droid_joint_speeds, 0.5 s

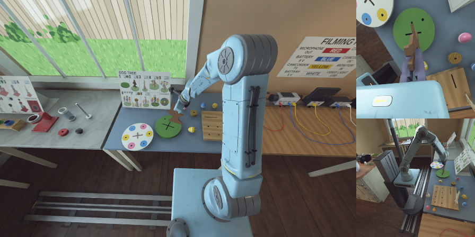R joints -9 31 8 115 42 32 70, 521 217 226, 13 48 -87, 96 -27 -1, 5. Torso joints 576. Base. Head 2 53. Camera 15 187 775, 61 2 -80, 4 -100 0

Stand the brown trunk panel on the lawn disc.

[-0.19, 0.10, 0.10, 0.04, 0.32, -0.35, 0.14, 1.00, 0.000, 0.000, 0.000, 0.000, 0.00, 0.00]
